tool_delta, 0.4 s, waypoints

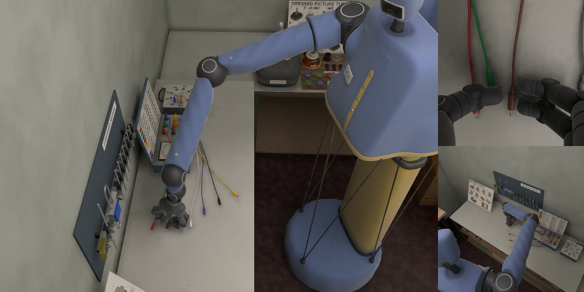R -244 1688 976, -21 98 5, 95 22 -24, 17, tips 0 -21 159, 15 19 160, -15 19 160. Base. Camera 2503, -1 77 64, 100 2 0

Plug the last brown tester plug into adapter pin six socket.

R499503505500500500499t500500499i500500500m500500499 B500500500
